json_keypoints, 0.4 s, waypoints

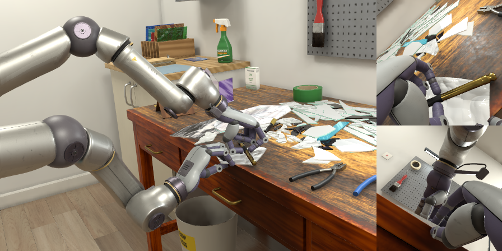R 672 243 1, 87 39 -31, 29 13 95, 0, tips 17 46 136, 23 62 138, 5 62 138, -12 58 133. L 747 286 -4, 4 1 -100, -99 -11 -4, 0, tips 17 -36 114, 24 -64 114, 6 -32 78, -11 -28 71. Camera 425 -696 392, 16 95 -28, 98 -19 -8
{"right": {"points": [567.4, 197.2, 38.5, 668.8, 242.2, -8.4, 674.5, 244.7, 10.6], "thumb": [16.6, 46.1, 135.8], "index": [23.4, 61.8, 137.5], "middle": [5.5, 62.4, 137.5], "ring": [-12.4, 57.6, 133.4]}, "left": {"points": [742.5, 284.5, 115.6, 737.6, 284.5, -4.8, 757.4, 286.7, -3.9], "thumb": [16.6, -36.2, 113.8], "index": [24.3, -64.3, 113.7], "middle": [5.5, -32.0, 78.3], "ring": [-11.0, -27.5, 70.7]}}

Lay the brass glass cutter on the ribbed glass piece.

{"right": {"points": [567.2, 197.9, 38.5, 668.5, 242.8, -8.6, 674.2, 245.4, 10.4], "thumb": [18.6, 60.2, 129.9], "index": [22.5, 53.0, 134.4], "middle": [5.5, 58.2, 135.2], "ring": [-12.8, 58.4, 133.4]}, "left": {"points": [742.9, 284.0, 115.7, 735.7, 283.9, -4.7, 760.1, 286.5, -3.6], "thumb": [17.6, -30.6, 113.3], "index": [24.2, -69.3, 114.3], "middle": [5.5, -35.7, 93.5], "ring": [-10.9, -29.8, 85.4]}}
